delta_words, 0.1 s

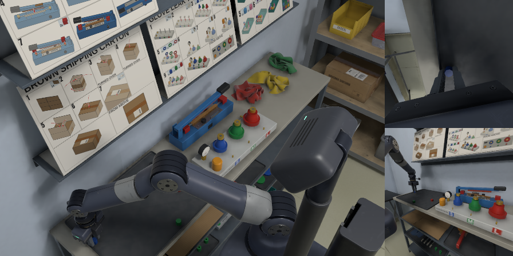R -342 1249 689, 1 100 0, 45 0 89, 21. Base. Camera 2114, 0 71 70, 100 0 0

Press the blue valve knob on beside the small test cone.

R right 0 tipaway 0 close 10 B500500500
